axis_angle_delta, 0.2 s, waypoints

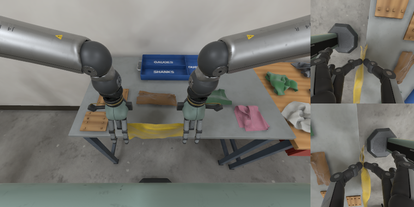R 381 -134 171, -4 -1 -100, -100 -1 4, 0, tips 0 -8 143, 23 78 145, 0 10 144, -23 77 145. L 381 132 171, -4 -1 -100, 100 0 -4, 0, tips 0 11 144, 23 -78 145, 0 -6 144, -23 -78 145. Base. Head 0 54. Camera 128 0 665, 58 0 -81, 0 -100 0

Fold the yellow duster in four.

right position: -1.6 -0.1 -1.3; rotation: 0.00 1.00 0.00 1.6; thumb: 0.0 1.1 -0.5; index: 0.0 0.0 0.0; middle: 0.0 -1.6 -0.7; ring: 0.0 0.1 0.0
left position: -1.6 0.0 -1.3; rotation: 0.00 1.00 0.00 1.6; thumb: 0.0 -1.2 -0.5; index: 0.0 -0.1 0.0; middle: 0.0 1.6 -0.8; ring: 0.0 0.0 0.0
base: 0.0 0.0 0.0
head: -0.1 0.0
